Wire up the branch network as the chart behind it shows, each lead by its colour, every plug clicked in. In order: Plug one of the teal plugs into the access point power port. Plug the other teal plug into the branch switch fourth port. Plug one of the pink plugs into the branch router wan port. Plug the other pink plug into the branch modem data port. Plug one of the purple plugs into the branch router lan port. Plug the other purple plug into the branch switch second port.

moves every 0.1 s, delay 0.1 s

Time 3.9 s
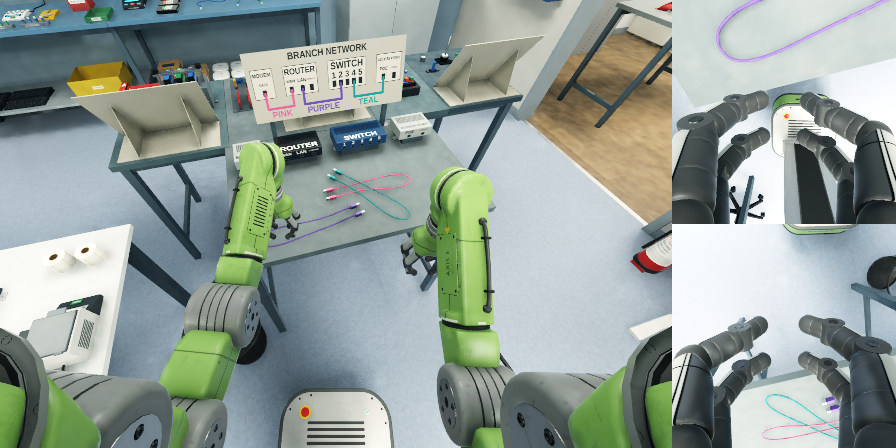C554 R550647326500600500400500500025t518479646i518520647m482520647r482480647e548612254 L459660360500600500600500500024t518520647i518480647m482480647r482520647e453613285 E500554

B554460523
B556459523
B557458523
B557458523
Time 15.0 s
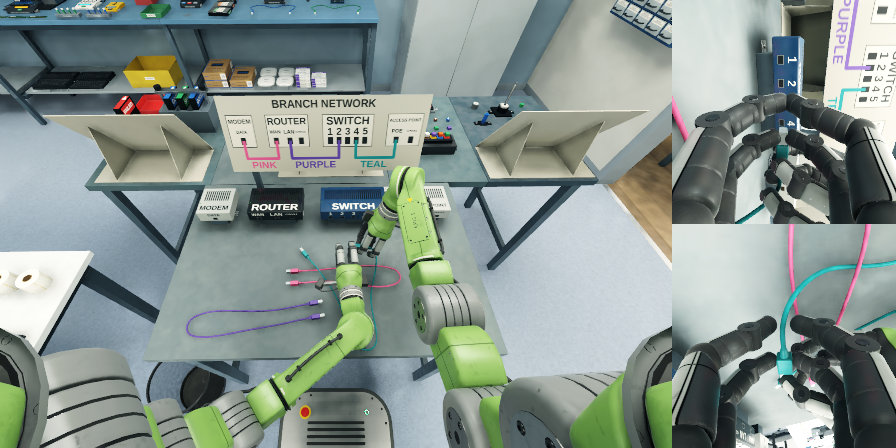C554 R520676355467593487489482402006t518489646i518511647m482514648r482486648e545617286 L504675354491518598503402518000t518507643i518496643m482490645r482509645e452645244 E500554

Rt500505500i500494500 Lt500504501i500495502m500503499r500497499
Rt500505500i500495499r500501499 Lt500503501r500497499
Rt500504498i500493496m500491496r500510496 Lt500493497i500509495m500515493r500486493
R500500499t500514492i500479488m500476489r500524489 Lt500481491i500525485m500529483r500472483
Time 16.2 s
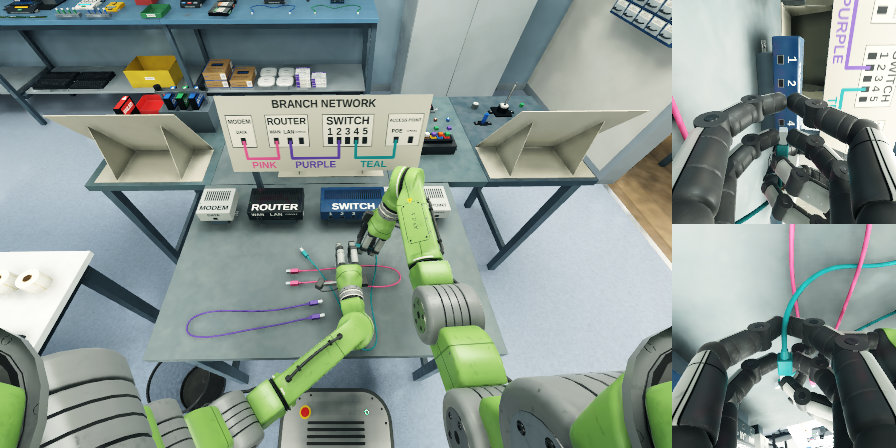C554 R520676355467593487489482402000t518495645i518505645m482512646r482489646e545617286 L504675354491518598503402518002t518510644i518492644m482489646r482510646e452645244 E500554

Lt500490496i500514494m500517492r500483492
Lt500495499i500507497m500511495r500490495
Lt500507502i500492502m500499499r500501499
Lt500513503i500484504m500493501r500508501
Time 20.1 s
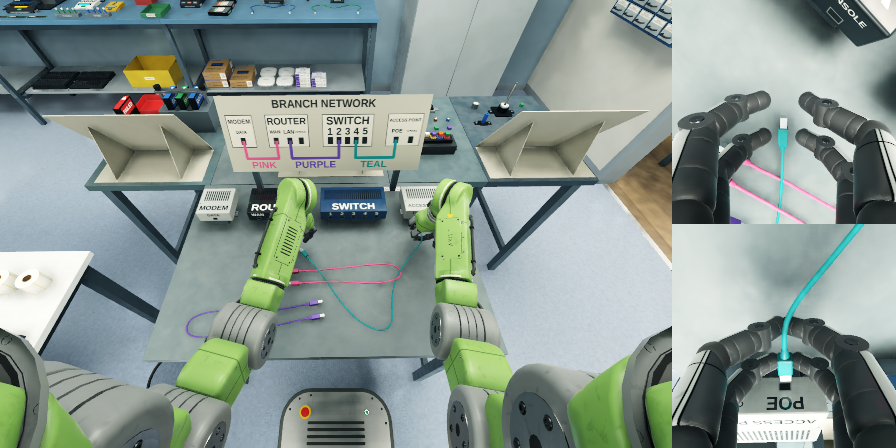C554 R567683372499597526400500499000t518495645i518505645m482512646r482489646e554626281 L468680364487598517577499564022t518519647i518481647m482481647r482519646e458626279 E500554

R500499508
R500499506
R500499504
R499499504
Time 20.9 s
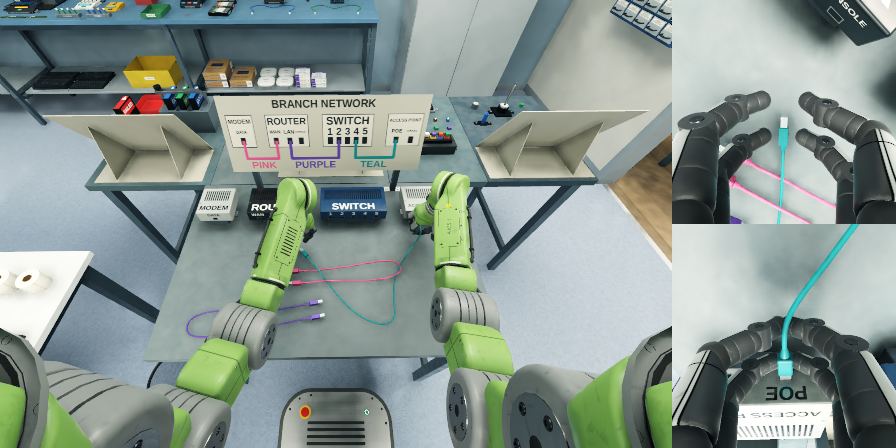C554 R567683378500597524400500500000t518495645i518505645m482512646r482489646e555624287 L468679365487598517577499564022t518519647i518481647m482481647r482519646e458626279 E500554

hold
hold
hold
R500498503
R500499505
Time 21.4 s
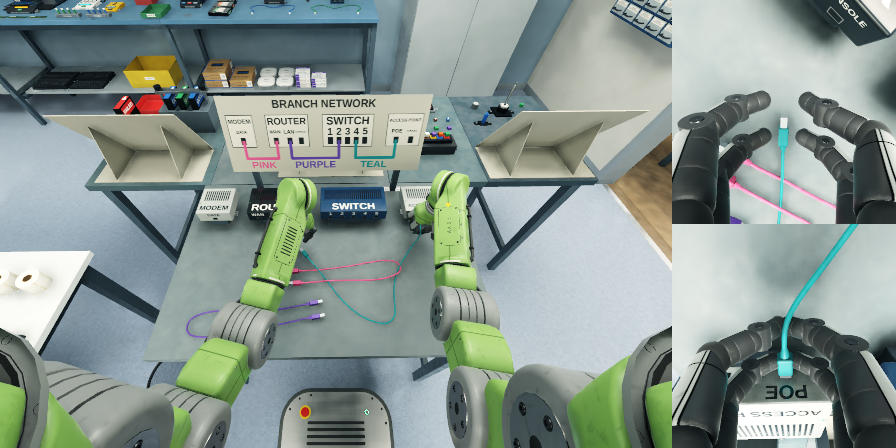C554 R567683379500597524400500499000t518495645i518505645m482512646r482489646e555624287 L468679365487598517577499564022t518519647i518481647m482481647r482519646e458626279 E500554

R499499508
R499498511
R500497512
R500499511
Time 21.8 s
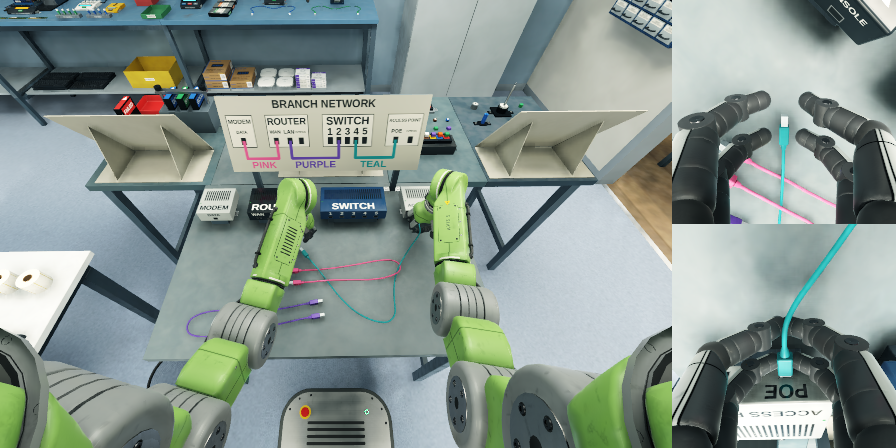C554 R567683381499597524400500500000t518495645i518505645m482512646r482489646e555622291 L468679365487598517577499564022t518519647i518481647m482481647r482519646e458626280 E500554

hold
R500498508
R500498504
R500498500
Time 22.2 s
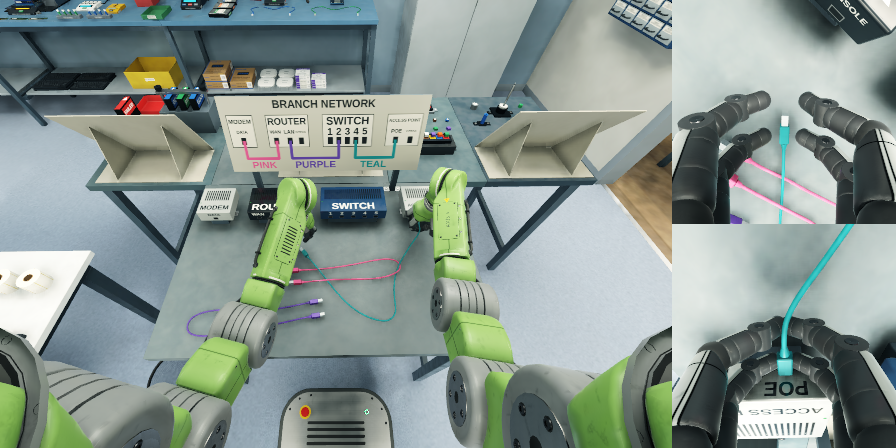C554 R567683382499597524400499500000t518495645i518505645m482512646r482489646e555622291 L468679365487598517577499564022t518519647i518481647m482481647r482519646e458626281 E500554

R500498498
R500498496
R499498496 L499499498
hold
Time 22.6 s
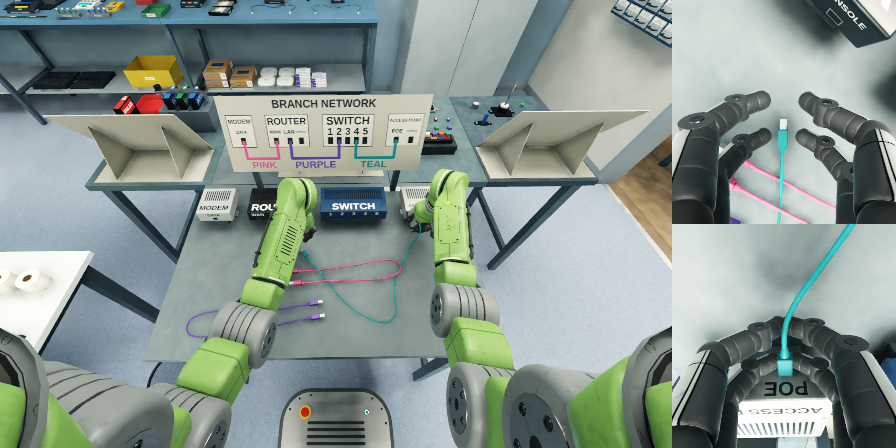C554 R567683379500597525400500499000t518495645i518505645m482512646r482489646e555623287 L468680364487598516577499564022t518519647i518481647m482481647r482519646e458626279 E500554

hold
hold
R499499499i500464474m500460474r500539474 L500506499
R500499501t500516490i500474483m500469483r500530483 L500514499
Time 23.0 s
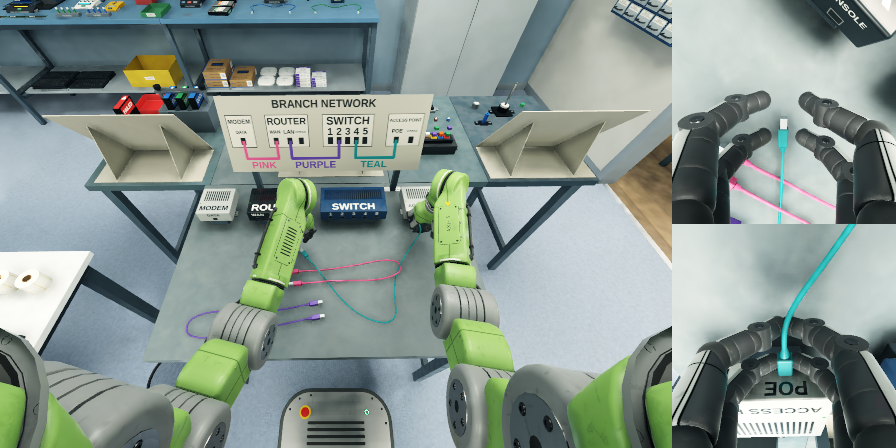C554 R567683379500597525400500499000t518495645i518505645m482512646r482489646e555623287 L468680364487598517577499564022t518519647i518481647m482481647r482519646e458627278 E500554

R500499501t500499498i500497496m500490495r500509495 L500520498499501501500
Rt500486501i500514501m500506500r500493500 L500522498t500497500i500503500m500503500r500498500
Rt500486501i500516501m500508500r500491500 L501518499t500495500i500505500m500505500r500496500
R500498500m500509501r500490501 L500510500t500495500i500505500r500496500
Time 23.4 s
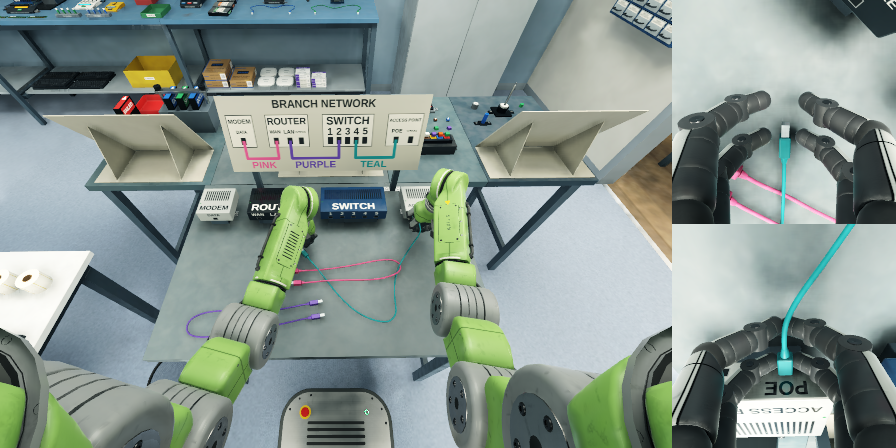C554 R567683380500597525400500499006t518487645i518510645m482515646r482486646e555623288 L468689364486598515578501563020t518518647i518482647m482482647r482518646e458628279 E500554

R499494498t500495501i500507501m500506501r500494501 L499505499t500495500i500505500m500505500r500496500
R499489496m500502500r500498500 Lt500495500i500505500r500496501
R499482494m500499500r500501500 Lt500495500i500505500m500504501
R499478493r500501500 Lt500495500i500505500m500504501r500496501
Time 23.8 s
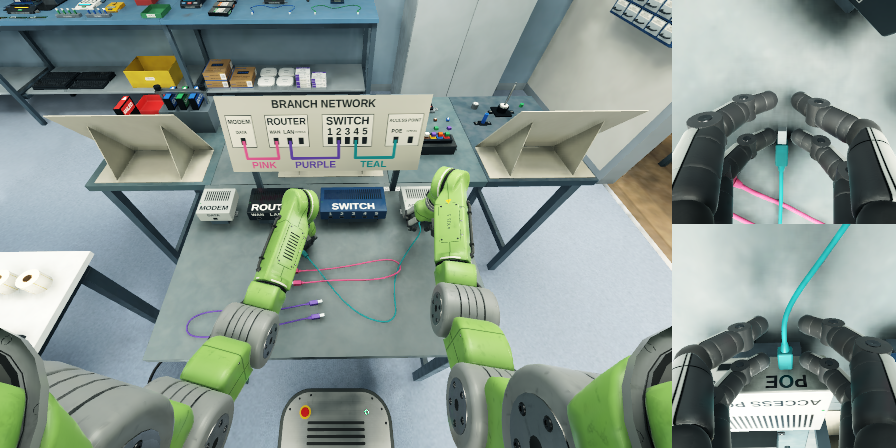C554 R567679380499597525400500499025t518479647i518520646m482522647r482479647e555623287 L468689365487598516578500563007t518511647i518488647m482487646r482514646e458628280 E500554

R499482495 Lt500495500i500505500m500505500r500496500
R500489496 Lt500495500i500505500m500505500r500495500
R500494498 Li500504500m500503500r500498500
Lt500494497i500510495m500510496r500490496
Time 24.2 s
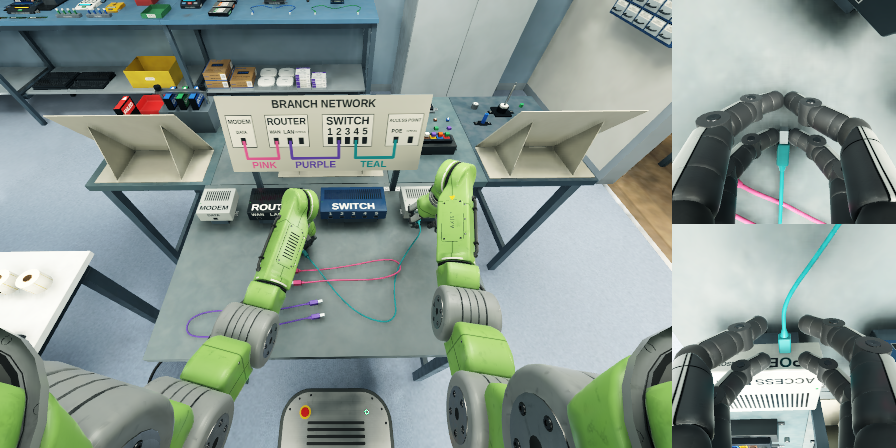C554 R567673378500597525400500499025t518479647i518520646m482521647r482479647e555622286 L468689365487598516578500563000t518506647i518492647m482490647r482511647e458628280 E500554

Lt500491494i500514492m500514493r500486493
Lt500498498i500505497m500505498r500495498
R498499499500499500500
R492498496499495500500 L499503496501500500500
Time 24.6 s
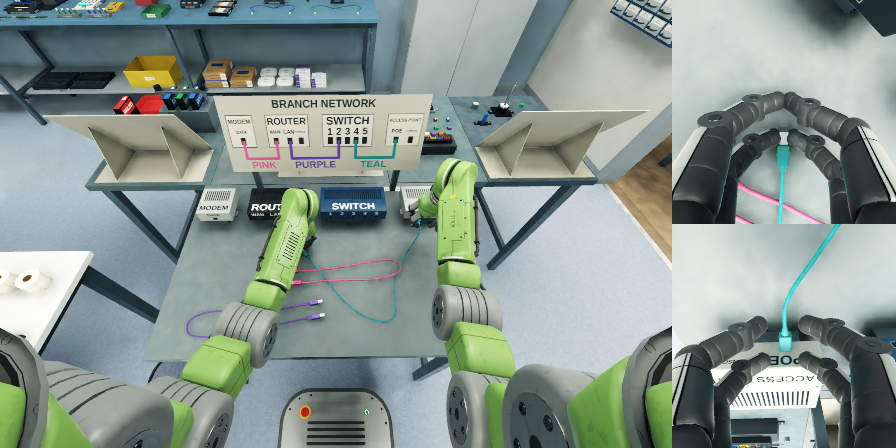C554 R567672378500597525400500499025t518479647i518520646m482521647r482479647e555622286 L468689365487598516578500563000t518506646i518494646m482491646r482510646e458628280 E500554

R483498493497489500500 L499501496502499500500t500498499i500503498
R469495488495478500500 L502494494508495499500
R457493483494469500500 L506486492515491498500
R451493481494466502500 L509483490522487496500
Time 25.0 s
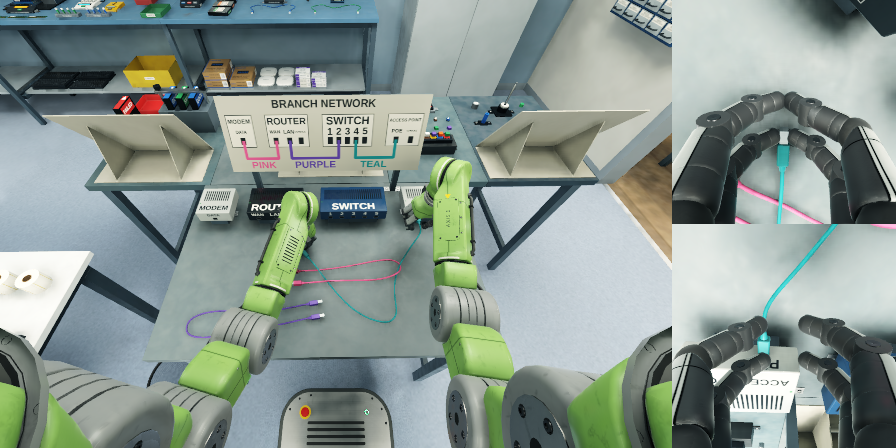C554 R557671373494598519403499475025t518479647i518520646m482520647r482479647e551620285 L469688363487596523574494567000t518506646i518493646m482490646r482511646e457632271 E500554

R450493480494465503500 L512485489527484493500
R451493480495465504500 L514486488531483490500
R451493481496465506500 L515487489532483488500
R450494482496464507500 L516490489531485486500
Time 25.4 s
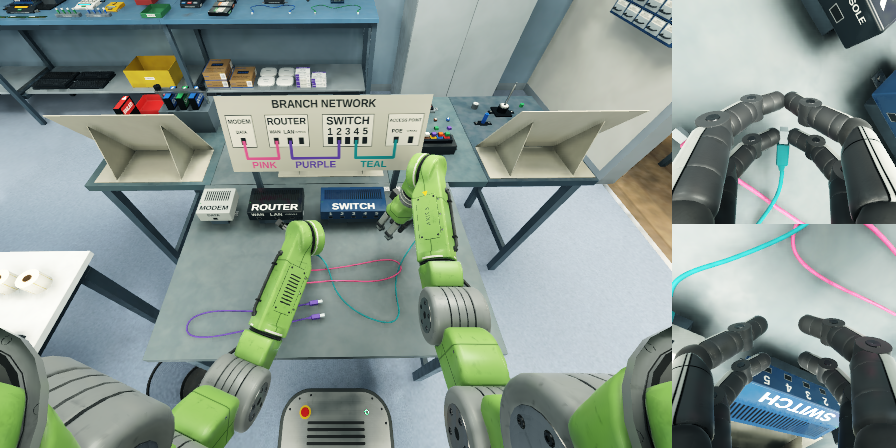C554 R535668365484599505429492430025t518479647i518520646m482520647r482479647e546617286 L475681361488581558554457572000t518506646i518493646m482490646r482511646e453639251 E500554

R451495482497465508500e487487505 L517494489531487485500e491506476
R454495483499468509500 L517497489530489484500e484505470
R458497484499471509500 L518497488531492483500
R471500488500481506500 L518498487531493482500
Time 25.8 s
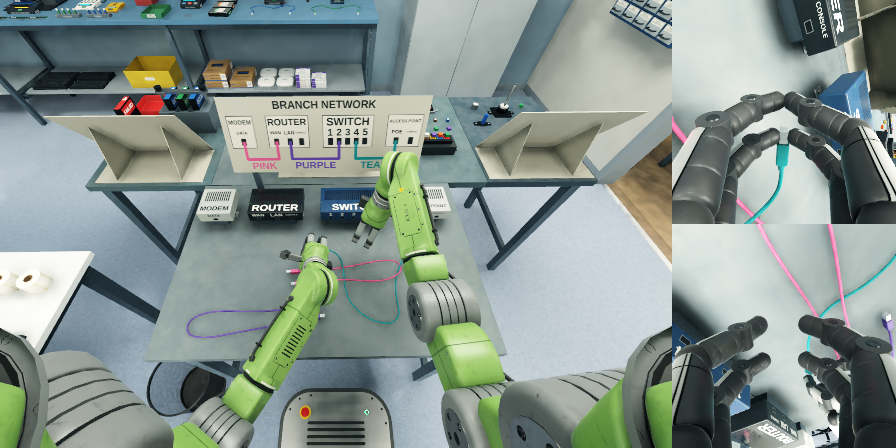C554 R514667357473596491474484405025t518479647i518520646m482520647r482479647e541614287 L482678357488551585527419552000t518506646i518493646m482490646r482511646e447643237 E500554

R485501494500491503500 L519497489529495482500
R495502497 L515499492521498486500
R499500499500499501500 L510498495513500491500
L505499497507500496500
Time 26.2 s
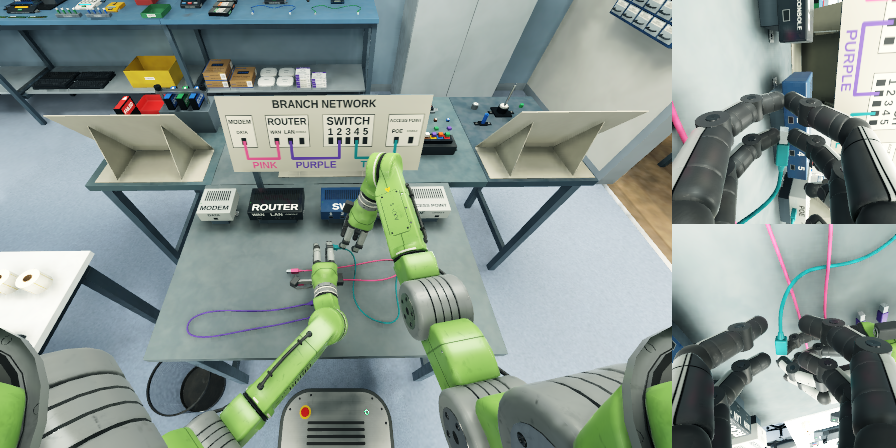C554 R508667355471595487488483402025t518479647i518520646m482520647r482479647e540614288 L489676354491520597504402521000t518506646i518493646m482490646r482511646e445645237 E500554

hold
hold
hold
hold
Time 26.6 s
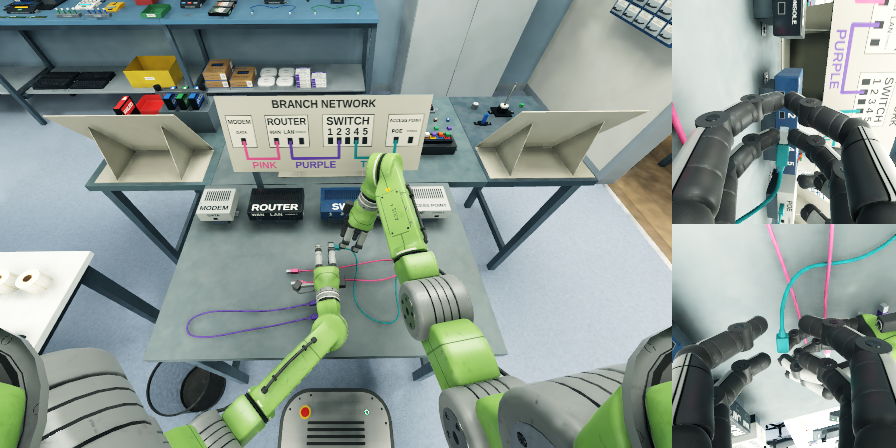C554 R508667355471595487488483402025t518479647i518520646m482520647r482479647e540614288 L490676353491517598502401517000t518506646i518493646m482490646r482511646e445645237 E500554

hold
hold
R499505499500501501500
R497512498501501502500
R495517497502500502500
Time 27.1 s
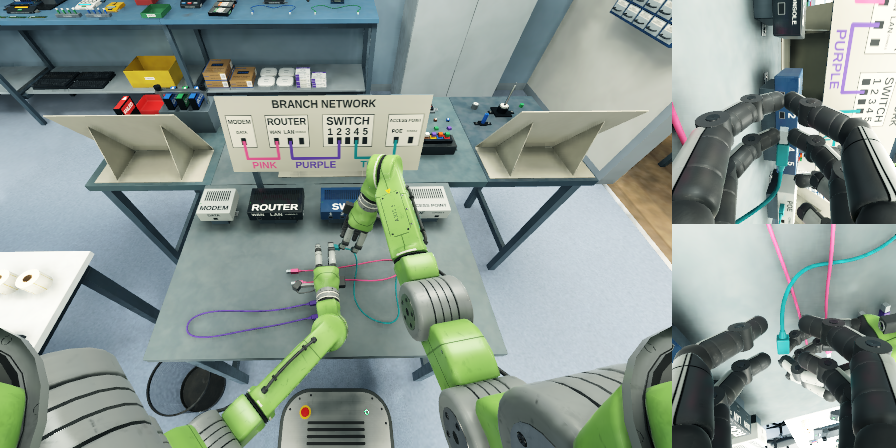C554 R507670355469594487488483402025t518479647i518520646m482520647r482479647e540615287 L490676353491517598502401517000t518506646i518493646m482490646r482511646e445645237 E500554

R494518497501500502500t500503500i500498500m500497500r500503500
R495514497t500505500i500496500m500495500r500505500
R497509498t500505500i500496500m500495500r500505500
R499504499t500505500i500496500m500494500r500505500
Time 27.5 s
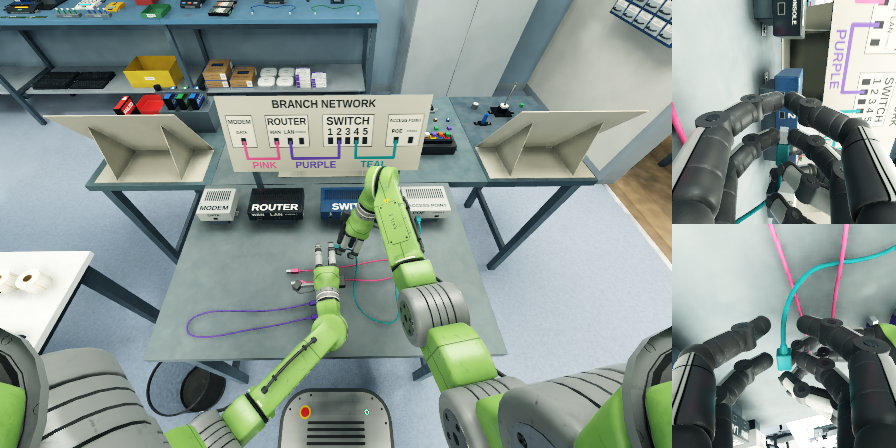C554 R505677354468594488488483402017t518484647i518517646m482516647r482484647e539618286 L490676353491517598502401517000t518506646i518493646m482490646r482511646e445645237 E500554

Rt500505500i500496500m500494500r500505500
Rt500505500i500496500m500494500r500505500 L500499499
R500500498t500505500i500496500m500499499r500501500
Rt500505500i500495500m500500499r500500499 Lt500497499i500504499
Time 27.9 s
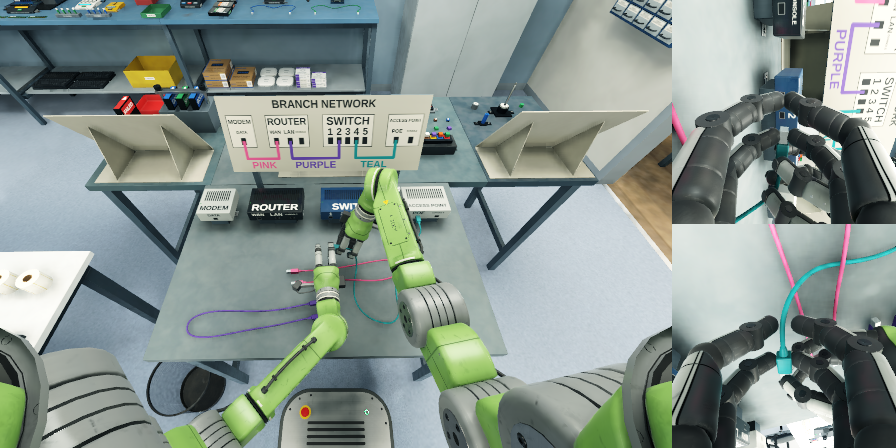C554 R505677354468594488488483402007t518490647i518513646m482513648r482486647e539618286 L490676353491517598502401517000t518506646i518493646m482490646r482510646e445645237 E500554

Rt500505500i500495500
R500500499t500505500i500495500
Rt500505500i500495500
R499500499t500506500i500494500 Lt500498499
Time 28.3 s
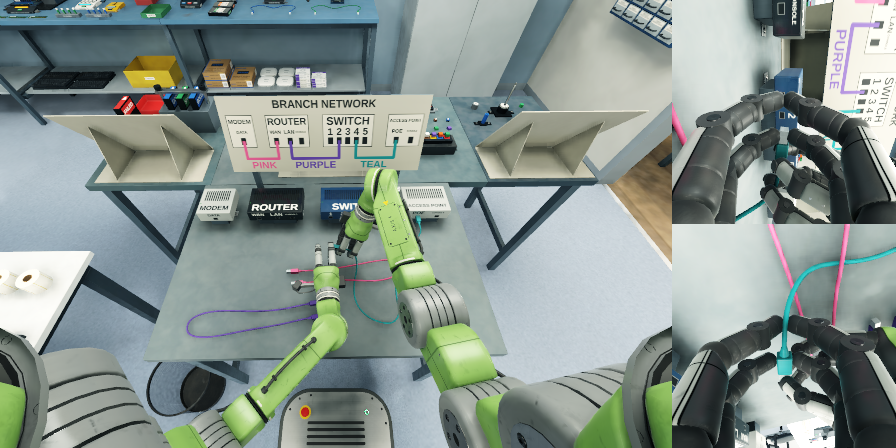C554 R505677354468594488488483402000t518494648i518510647m482515647r482485646e539619286 L490676353491517598502401517000t518506646i518493646m482490647r482510646e445645237 E500554

Rt500506499i500493499
Rt500504498i500495498m500497499r500502500
Rt500515492i500479489m500481492r500517493
Rt500526484i500466478m500467482r500531483
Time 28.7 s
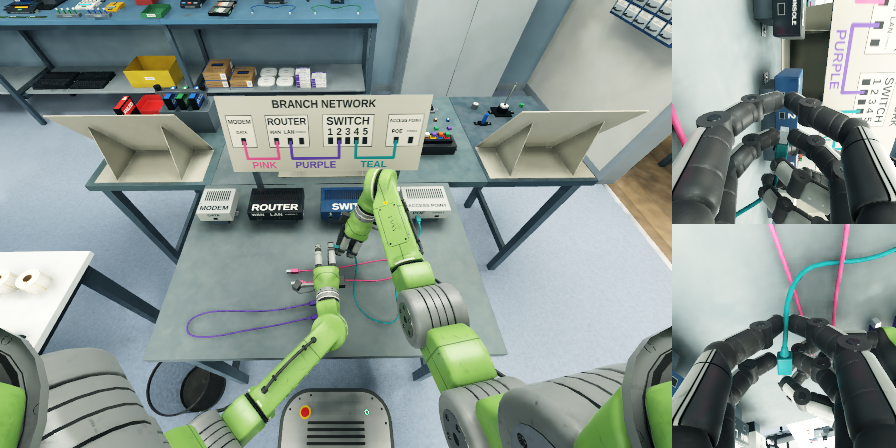C554 R505677354468594488488483402000t518495648i518509648m482513646r482487646e539619286 L489676353491517598502401517000t518506646i518493646m482490647r482511646e445645237 E500554

Rt500532479i500458469m500460474r500539475
Rt500529480i500460471
Rr500537476
Lt500498499i500503498
Lt500502500i500499499m500501499r500499499
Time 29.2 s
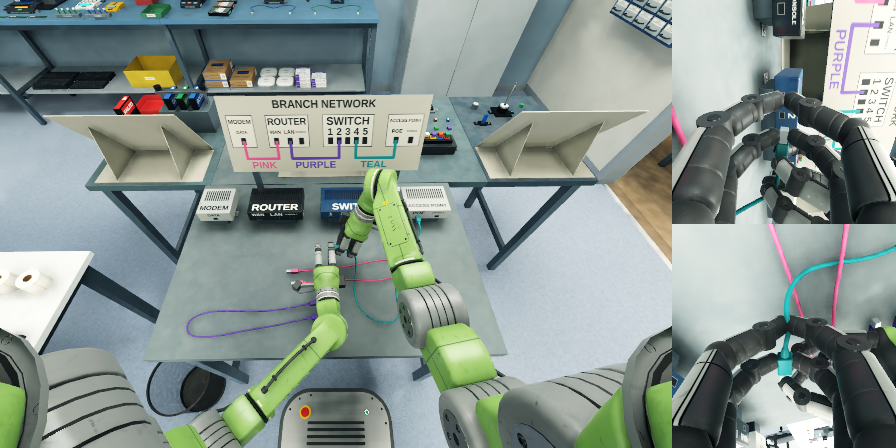C554 R505677354468594488488483402000t518498646i518507646m482512646r482489645e539619286 L490676353491517598502401517000t518506646i518493646m482490647r482511646e445645237 E500554

Lt500508500i500493500m500496500r500504500
Lt500511500i500489501m500493500r500507500
Lm500493500r500507500
hold
Lr500502500
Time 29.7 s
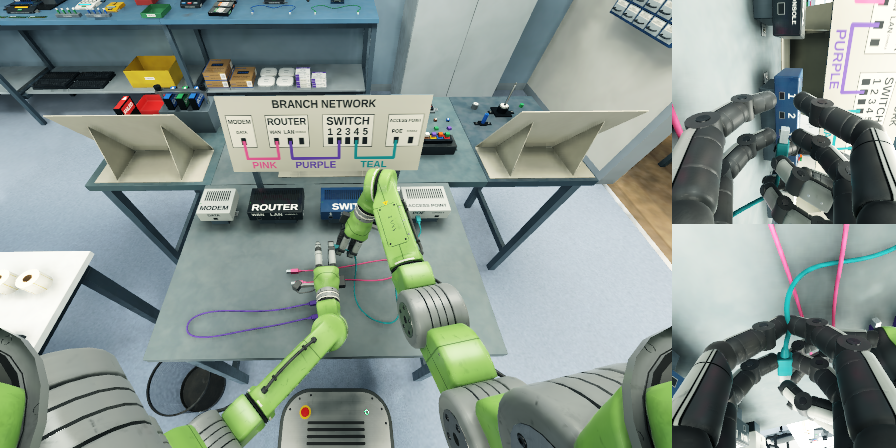C554 R504677354468594488488483402000t518498646i518507647m482512646r482489645e539619286 L490676353491517598502401517018t518517646i518483647m482483646r482517646e445645237 E500554

hold
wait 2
L499499498t500503500i500498499m500498500r500502500
L498498493
R501500499500501500500 L495496486499499499500i500498500m500498500
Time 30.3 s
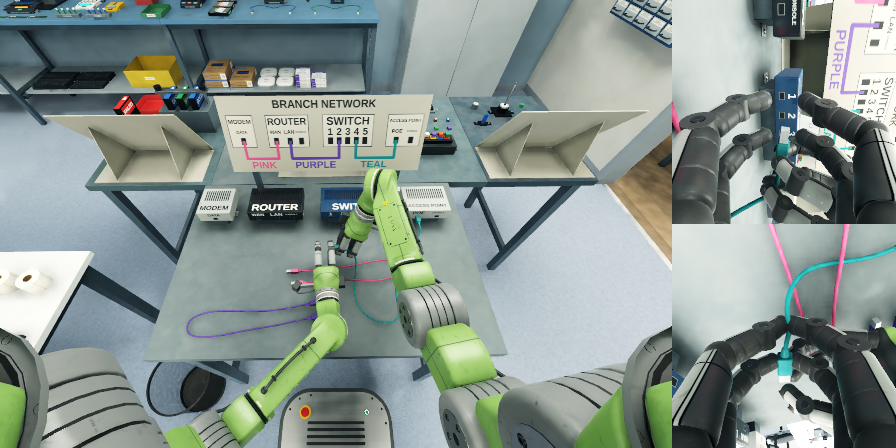C554 R504677354468594488488483402000t518498646i518507647m482512646r482489645e539619286 L489676352491517598502401517023t518520646i518481646m482481647r482519646e444645236 E500554

R503499500500505499500 L487493480496497492500
R505499502500512497500 L478491480493494483500
R508499505500520494500 L468488489489489474500
R512500506500528492500 L461488499486484467500
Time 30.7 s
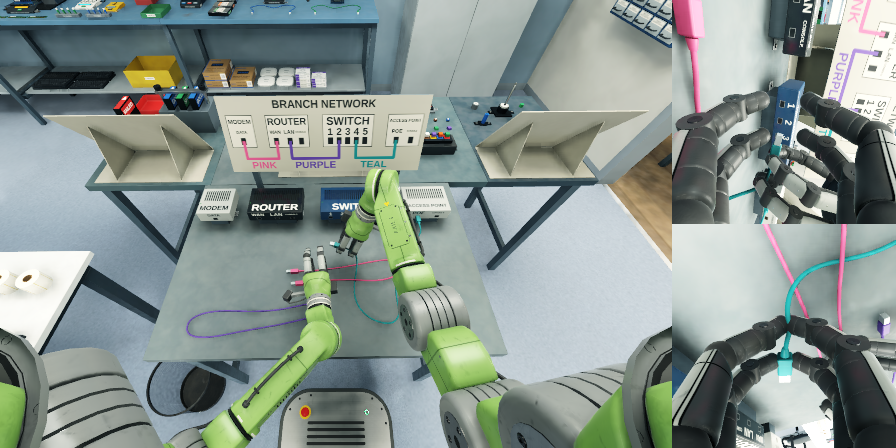C554 R507677356470595493470484406000t518498646i518507647m482512646r482489645e540620284 L480672345488530595476407527025t518520646i518480647m482480647r482520646e438642228 E500554

R515499509501534491500 L459487504485479463500
R516499510501537492500 L459486506485475463500
R516499510502537493500 L458487507485472465500
R515500509503536494500 L457487507485469467500
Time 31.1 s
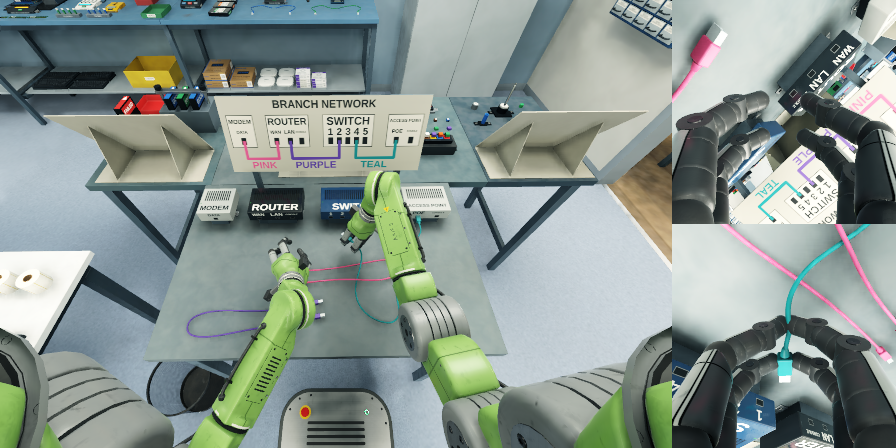C554 R514677361483598508424492435000t518498646i518507647m482512646r482489645e540623281 L461668348481559579422442525025t518521646i518480647m482480647r482520646e443641227 E500554

R514500508505535496500 L455487507485465469500
R514500509506535497500e500505492 L453486508485461471500
R513502511506533498500e500503495 L454486508486458475500e509494558
R512505512506528499500 L456487508487457479500
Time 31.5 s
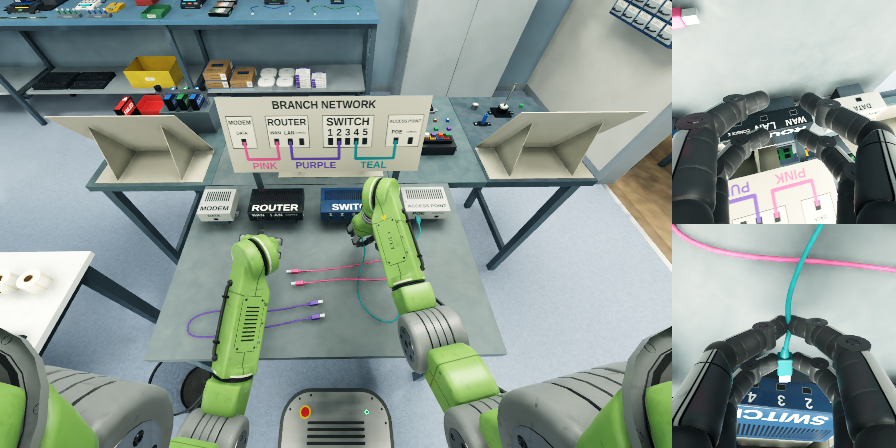C554 R520678366495598521402499481000t518498646i518507647m482512646r482489645e540626278 L441664350476582552403484481025t518521646i518480647m482480647r482520646e450640246 E500554

R508510512504518500500 L457489508488457484500
R503511513503509500500 L456487509488455487500
R501510509 L456488508488454491500
R500505504 L456488508489454494500
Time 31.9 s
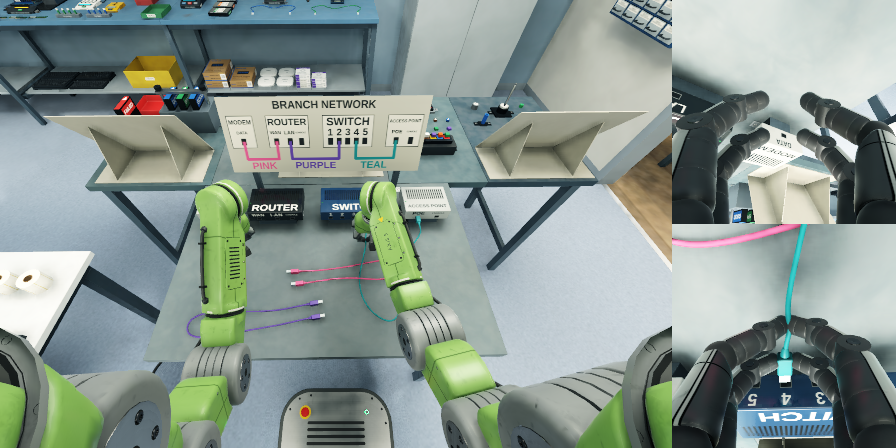C554 R523683371500597526400500499000t518498646i518507647m482512646r482489645e540627279 L421659353472594519432495426025t518521646i518480647m482480647r482520646e446632271 E500554

R500502500500500500500 L457488507490454498500
L461488506491458501500
Re500501501 L473491504493470502500e487468533
Re500502501 L485494502496483502500e492477518
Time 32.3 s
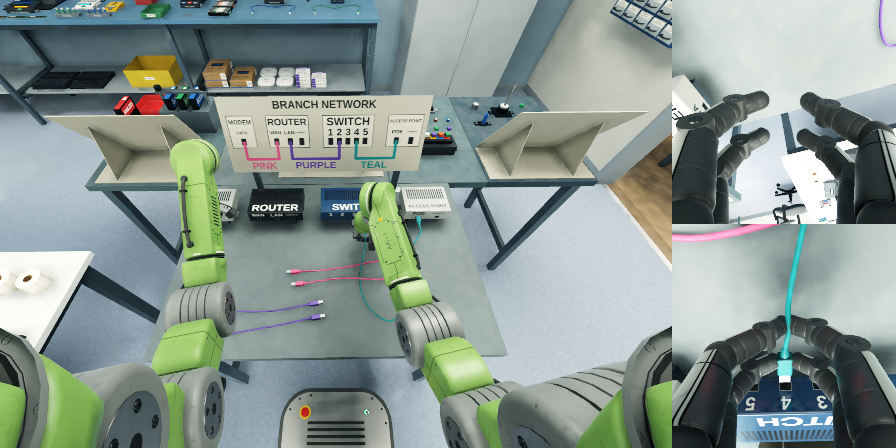C554 R523684371500597526400500499000t518498646i518507647m482512646r482489645e540628279 L405655355472595488486484402025t518521646i518480647m482480647r482520646e439618289 E500554

L495497499499493502500
L500498498
hold
R501499499
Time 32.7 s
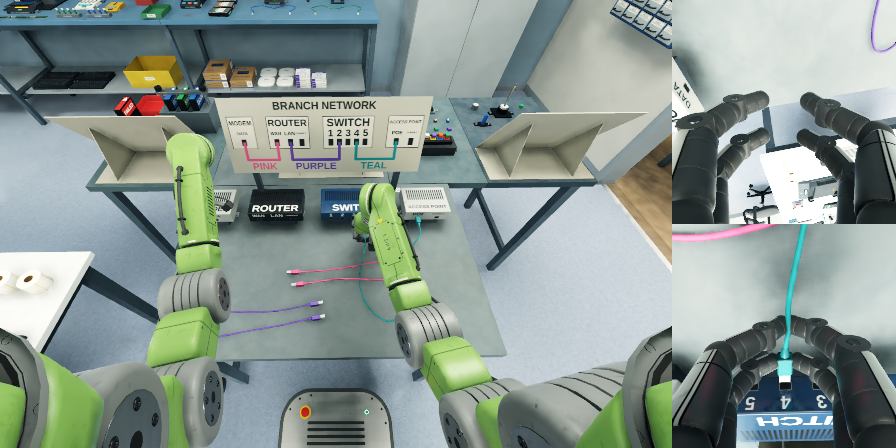C554 R523684371500597526400500499000t518498646i518507647m482512646r482489645e540628280 L404655355471595486492483402025t518521646i518480647m482480647r482520646e438616291 E500554

hold
hold
L501499499
R501499500 L502498499
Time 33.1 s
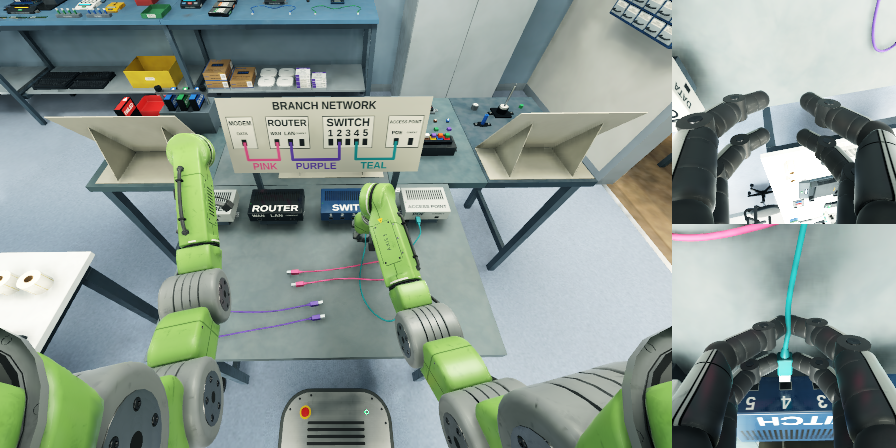C554 R523684371500597526400500499000t518498646i518507647m482512646r482489645e540628280 L404655355471595486492483402025t518521646i518480647m482480647r482520646e438616291 E500554

hold
hold
hold
R501499503497498502500
R502498508494496504500
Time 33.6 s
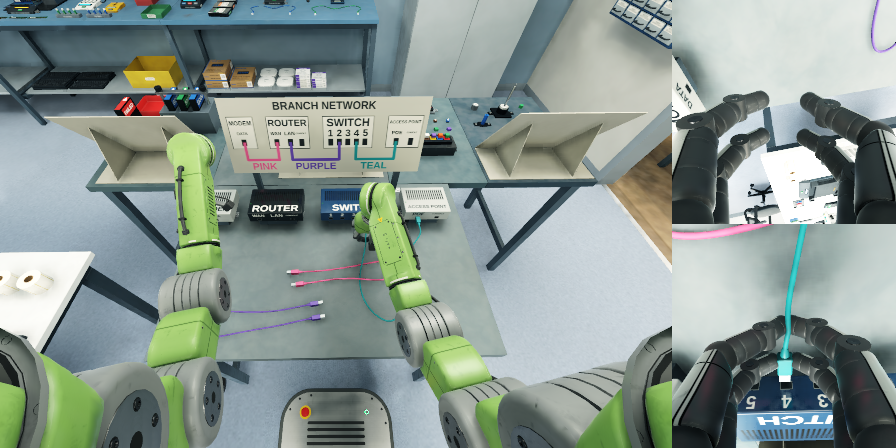C554 R523684372499597525400499499000t518498646i518507647m482512646r482489645e540627282 L404655355471595486492483402025t518521646i518480647m482480647r482520646e438616291 E500554

R502498508496497503500
R501499505
R500499504
R500499504500500500500
